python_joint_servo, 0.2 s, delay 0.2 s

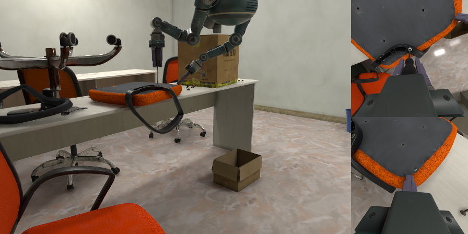R joints 6 -12 -43 56 1 -24 -8, 305 131 832, 46 53 -71, 76 -65 0, 0. L joints 26 -12 55 113 -32 -115 -78, 238 354 965, 0 0 -100, -21 -98 0, 30. Torso joints 705. Camera -1031 1351 1075, 72 -64 -25, -67 -74 -1
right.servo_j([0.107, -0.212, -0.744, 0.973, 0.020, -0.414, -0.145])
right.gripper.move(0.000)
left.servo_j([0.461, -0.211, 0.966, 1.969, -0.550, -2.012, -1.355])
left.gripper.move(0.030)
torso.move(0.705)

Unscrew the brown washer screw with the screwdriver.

right.servo_j([0.134, -0.238, -0.735, 0.883, 0.012, -0.380, -0.141])
left.servo_j([0.453, -0.192, 0.949, 1.956, -0.536, -2.017, -2.277])
left.gripper.move(0.000)
torso.move(0.704)
